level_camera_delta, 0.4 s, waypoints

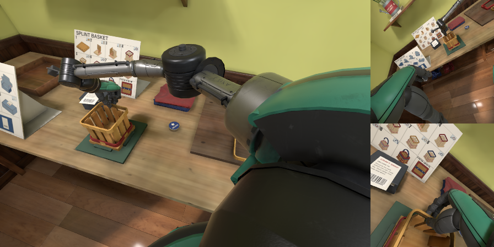R -292 428 497, -2 100 -1, 33 1 95, 0, tips 15 39 124, 24 54 125, 6 55 125, -10 42 56, -22 42 51. L -561 80 -156, -1 100 -1, -9 -1 -100, 96, tips 15 12 123, 21 -106 124, 4 -106 125, -13 -107 122, -28 -104 102. Base. Head -44 45. Camera 567, 3 73 68, 100 -4 0

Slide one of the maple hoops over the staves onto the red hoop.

R500509499500500500499t502515494i498492497m500493496r500500500l500500500 L500500500 B500500500
